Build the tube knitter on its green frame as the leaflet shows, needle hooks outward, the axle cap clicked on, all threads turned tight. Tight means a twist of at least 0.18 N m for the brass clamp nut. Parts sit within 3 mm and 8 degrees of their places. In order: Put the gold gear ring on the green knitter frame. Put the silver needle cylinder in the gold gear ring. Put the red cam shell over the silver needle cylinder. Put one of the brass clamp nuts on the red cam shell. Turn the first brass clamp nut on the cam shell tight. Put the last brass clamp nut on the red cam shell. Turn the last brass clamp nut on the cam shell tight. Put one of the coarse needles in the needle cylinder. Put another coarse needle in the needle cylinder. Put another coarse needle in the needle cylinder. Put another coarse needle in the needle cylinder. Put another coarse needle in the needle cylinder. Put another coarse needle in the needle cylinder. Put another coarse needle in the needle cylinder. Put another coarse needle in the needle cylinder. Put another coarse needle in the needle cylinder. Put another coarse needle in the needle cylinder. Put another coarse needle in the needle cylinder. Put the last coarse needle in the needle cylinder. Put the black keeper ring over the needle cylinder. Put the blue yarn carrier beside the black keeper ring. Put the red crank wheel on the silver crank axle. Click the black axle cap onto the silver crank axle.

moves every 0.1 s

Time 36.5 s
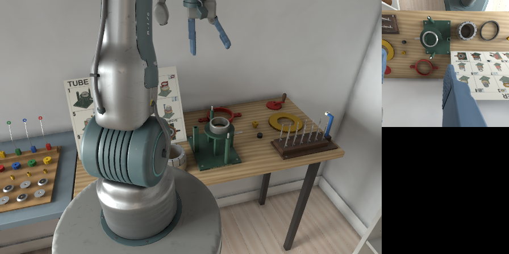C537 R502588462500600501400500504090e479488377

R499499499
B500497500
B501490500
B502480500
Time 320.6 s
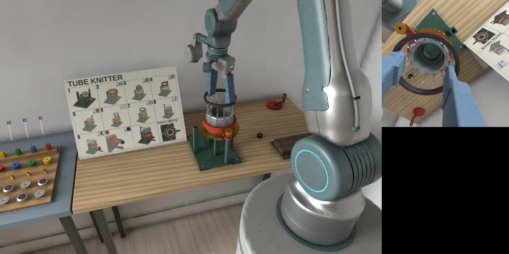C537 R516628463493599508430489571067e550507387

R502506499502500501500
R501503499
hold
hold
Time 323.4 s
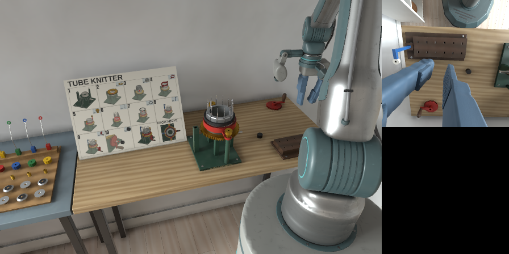C537 R599639463501600495400500498022e579511397

R561525499503485500500
R559526498503486500500
R551525498502488500500
R541524498502490500500
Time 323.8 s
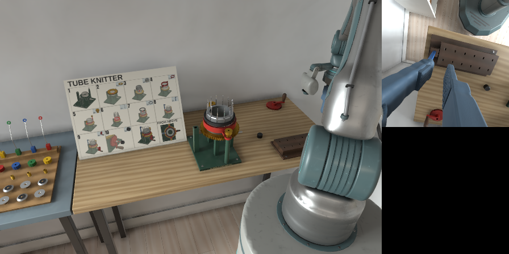C537 R623650463499600498402499479022e592517403

R525524499502494499500
R512524499
R503520500
R500515500500500499500
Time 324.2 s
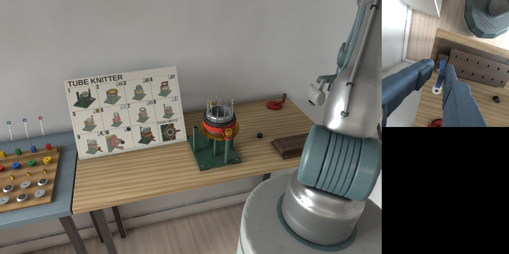C537 R628660463500600499403500476022e598523408

R499508499
hold
hold
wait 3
R498498500
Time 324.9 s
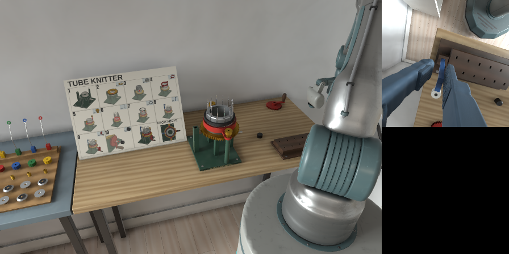C537 R628661463500600499403500476022e599524409

hold
hold
R499499499
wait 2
R500498499
R502498500500499500478
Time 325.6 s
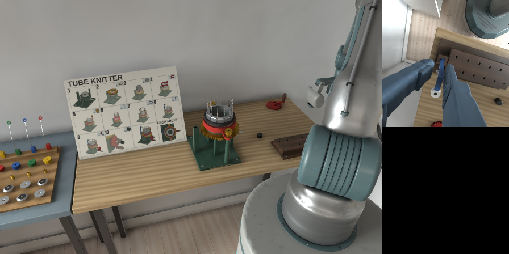C537 R628661463500600499403500476022e599524409

hold
hold
hold
R499498499
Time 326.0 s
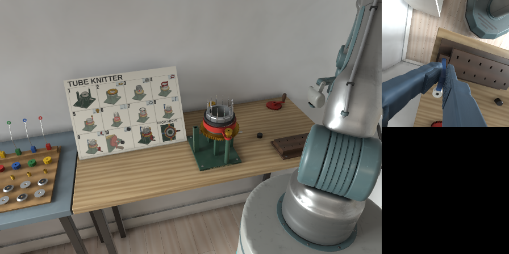C537 R628661464500600499403500475008e599525409

R499493499
R498486499
R496477499501502500500
R491471499501504500500
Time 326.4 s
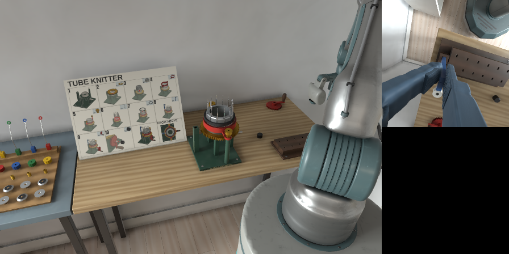C537 R628656464501600499403500476008e597522406

R479469498501509501500
R467468497502514500500
R456467496503518499500
R451464496504521499500
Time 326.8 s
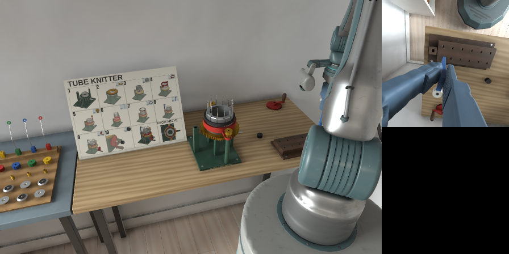C537 R616643462501600503400501495008e588513397

R449464496503522499500
R448464496503523499500
R448465495502523498500
R448464495501522498500
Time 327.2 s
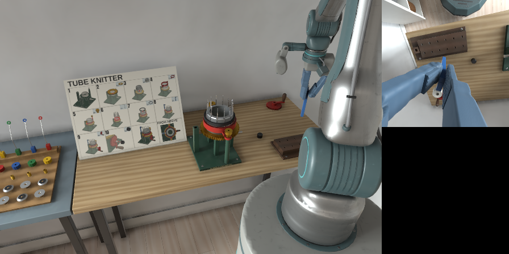C537 R594628460505600507404503528008e575504384

R448463495499521497500
R448462494497520497500
R447463494495519498500
R445466494493518500500
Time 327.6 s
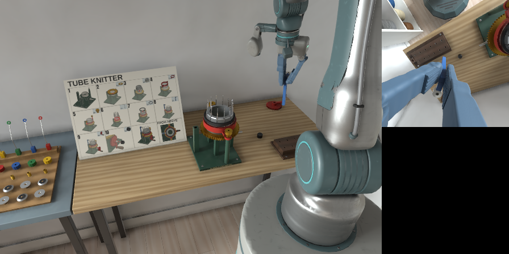C537 R572613457511599501417509555008e566500375

R441472495494517502500
R438478496497517503500
R436483497500517503500
R436486497501518503500
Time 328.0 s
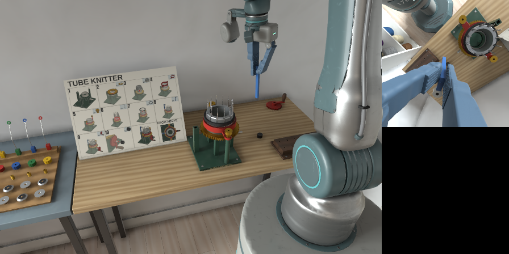C537 R547603455509599494433510573008e561500374

R435491498502518502500
R435497498503519502500
R436506499504519502500
R439516499504518502500
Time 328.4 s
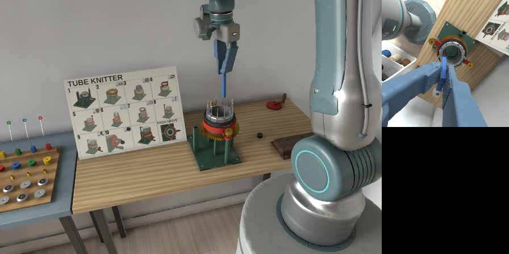C537 R520602453505600496455506589008e553502376

R446530499504516501500
R456542498504513501500
R471547498503508501500
R485544499502505501500
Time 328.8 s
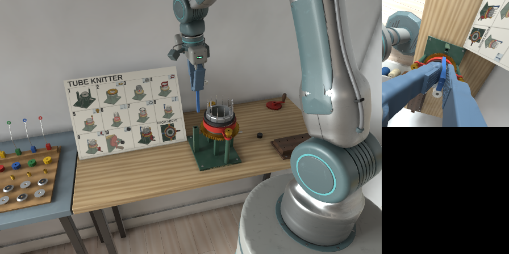C537 R501618452505600500473501596008e543506382

R495533500
R499520499
R500508499
R500502499500500500500
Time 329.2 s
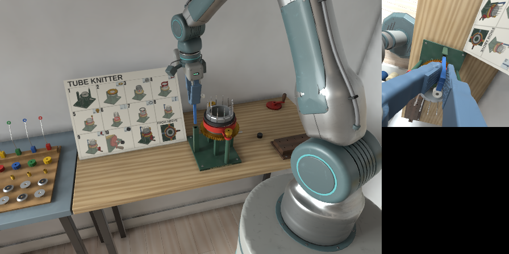C537 R499628452504600501475500597008e540509386

hold
hold
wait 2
R502498499
R503498498
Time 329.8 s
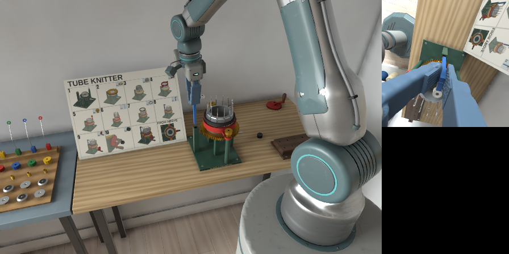C537 R499628452504600501475500597008e539509387

hold
hold
R501499499
hold
R501501499
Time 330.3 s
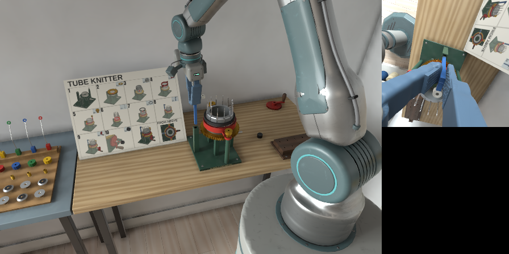C537 R499628452504600501475500597008e540509387

R501505500500499501500
R502508500
R502509499
R501510498
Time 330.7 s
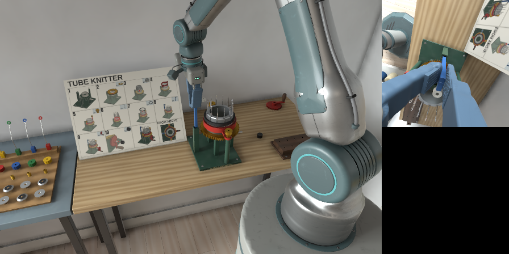C537 R500632452503600501474500597008e539510388

R500512499
R500513499
R501511499
R501507499
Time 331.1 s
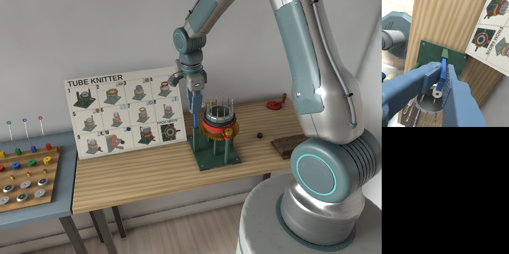C537 R500638452503600501474500597008e537512391

hold
hold
hold
R501499499501500500514
hold
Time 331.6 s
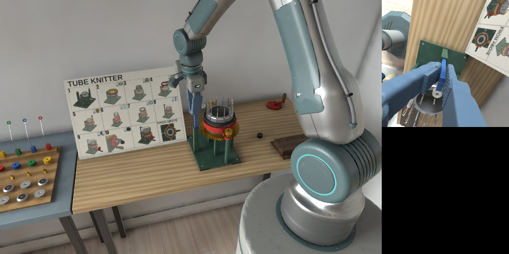C537 R500638452503600501474500597016e537512391

hold
hold
R501495499
R501489500
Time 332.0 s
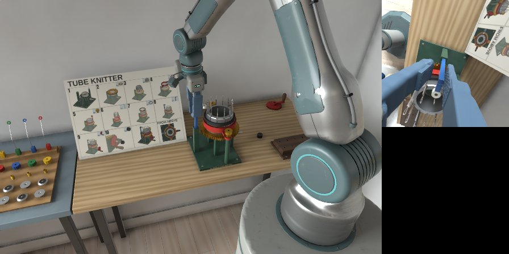C537 R500637452503600501474499597022e537512391

R501480501
R501472501
R507471504500497500500
R518478509500493499500
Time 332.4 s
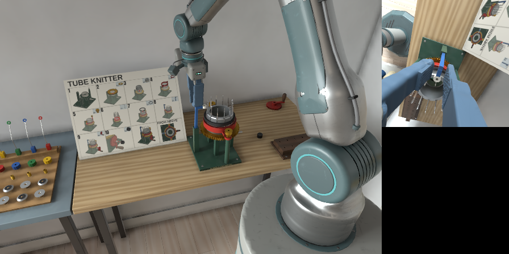C537 R501627454503600502471499596022e540509387

R531487516501487498500
R543493524503482498500
R551496529504479498500
R555498531504477498500
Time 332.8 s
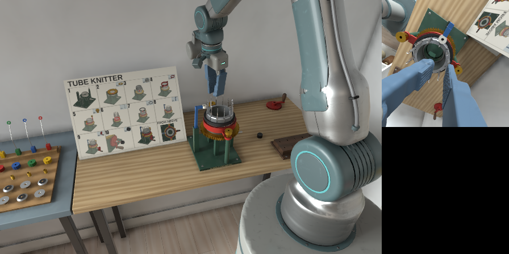C537 R519625465505600507447497585022e547508388

R554501532505475499500
R553505534506474501500
R550509535506473503510
R546514537506473504500
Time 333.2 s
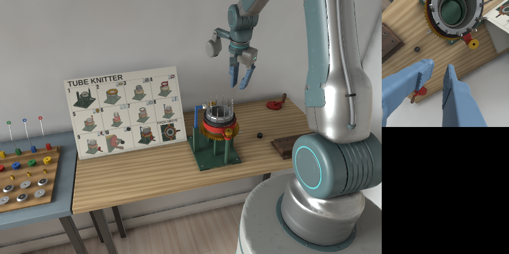C537 R540628481498599515419490558026e556509394

R543519539506473503500
R542523539507474501500
R543524539509476498500
R545523538510478496500
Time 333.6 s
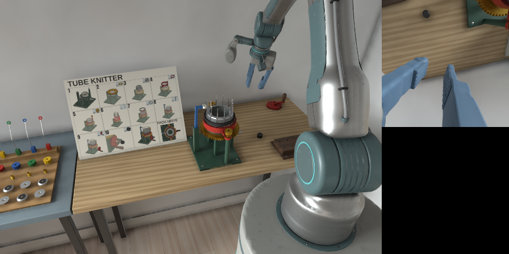C537 R558638498491597522404485523032e564516407

R547522537511480495500
R548521537512481494500
R549521537513482494500
R548521537513483495500
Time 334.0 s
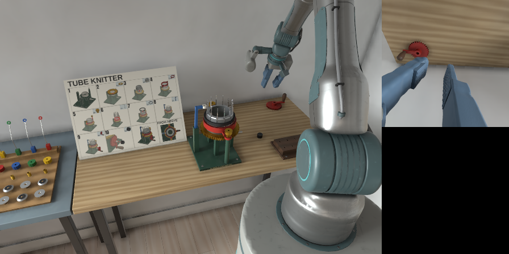C537 R578647515489593535401491494032e574526417

R548522537514484496500
R547523537514484497500
R543524533513486497500
R536524527512489498500
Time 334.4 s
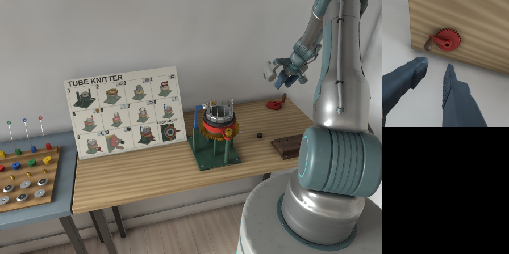C537 R597657530483586548404497471032e587539427

R525521519509492499500
R513516511506496500500
R504510504503498500500
hold
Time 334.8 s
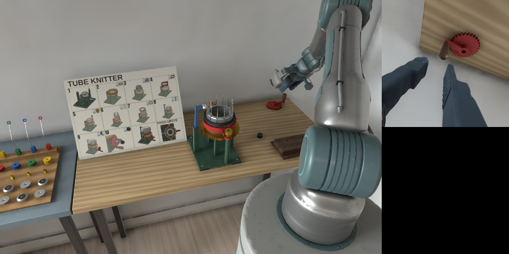C537 R603664535480583553406500465032e593548431

R499500499
hold
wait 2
R498499499
R496499499
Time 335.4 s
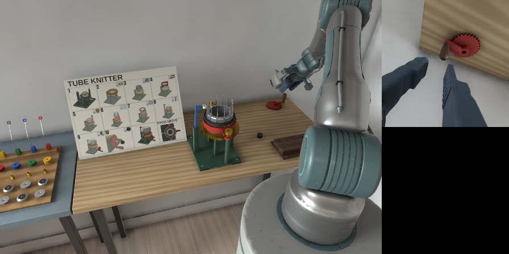C537 R602664535480583553406500466032e593549431

hold
hold
R499498499
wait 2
R499502497
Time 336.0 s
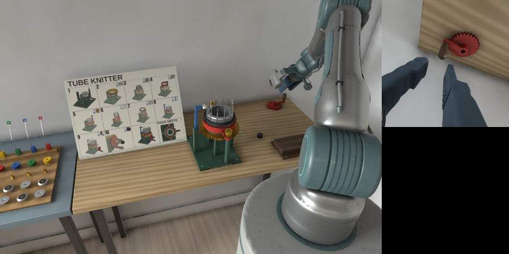C537 R602664535480583553406500466032e593549431

R500506495
R501513494
R501519496
R501519498
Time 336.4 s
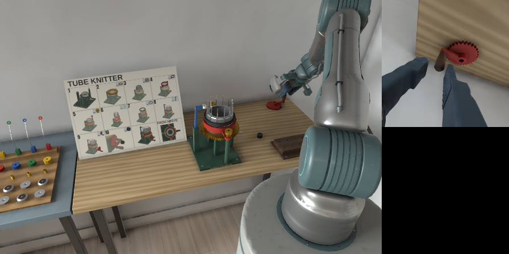C537 R602671533480583553406500465032e594551433

R502513499
R502505499
hold
hold
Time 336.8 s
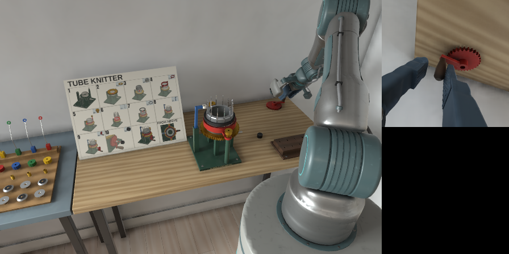C537 R603674534480583553406500465032e594554434

R499499499501500500468
hold
hold
hold
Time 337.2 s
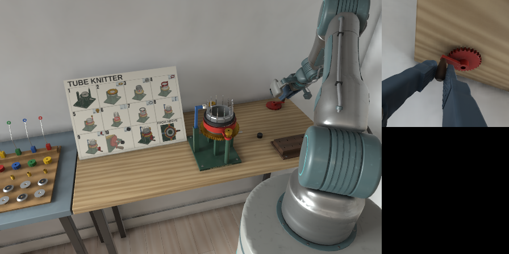C537 R603674534480582553406500465017e595554434

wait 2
R499493498500501500500
R498488497499501500500
R495485490496504502500
R492485481492508504500
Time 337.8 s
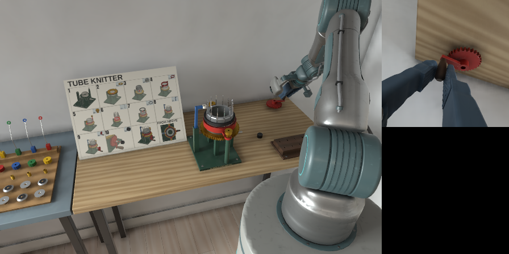C537 R603670532481583552405498468017e594551432

R487486470488514507500
R483488462485518510500
R480490456483522511500
R479492453481524511500
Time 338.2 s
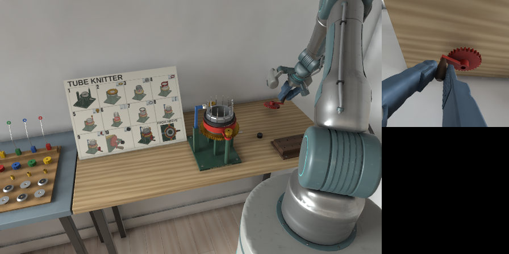C537 R597666517481590539402482495017e590540427

R478496451478525510500
R477499450475525508500
R477502450470523505500
R478503450467521504500
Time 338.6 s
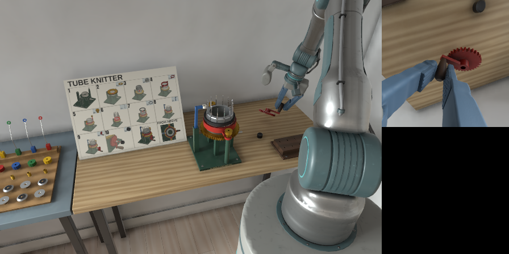C537 R588665497481597513410478537017e585535424

R480501452466520508500
R481497453468522515500
R480494456472525520500
R478494459477528523500
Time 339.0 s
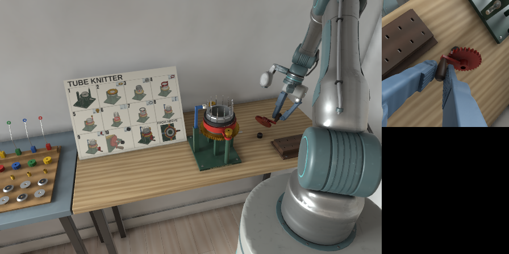C537 R581666478463590478430489571017e587539427

R473498463480529523500
R471502467481527522500
R472504474484522519500
R476504480488517516500
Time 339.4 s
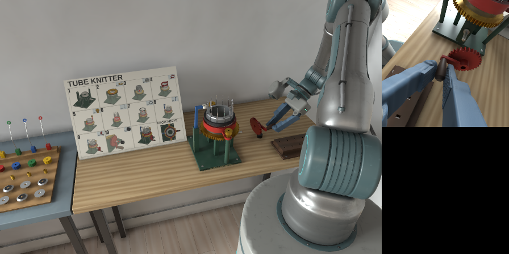C537 R570666464431568476465497593017e596545428

R483503486493511512500
R489502491496506507500
R495500496498503503500
hold
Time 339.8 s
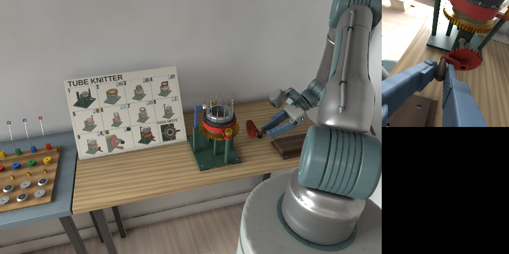C537 R565668459421558479476501597017e599548429

R499499499
hold
R498499499
R494499497
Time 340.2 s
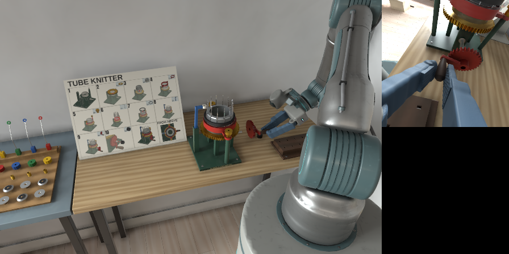C537 R565668459421558480476501597017e599548429

R489499494500501500500
R484500492
R481500491500501500500
R482499493
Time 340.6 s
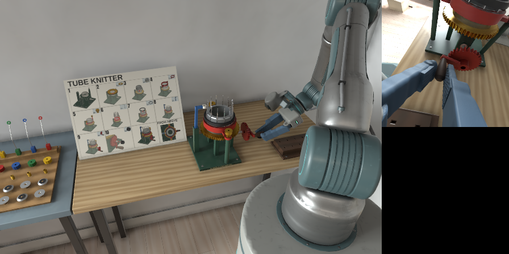C537 R558668456421558481477501597017e596546429

R485499495
R484499496
R482499496
R483499496
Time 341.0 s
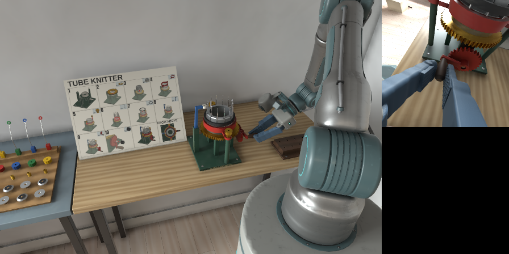C537 R552669454421558480477502597017e592545429

R486499496
hold
R497498498
R499498499
hold
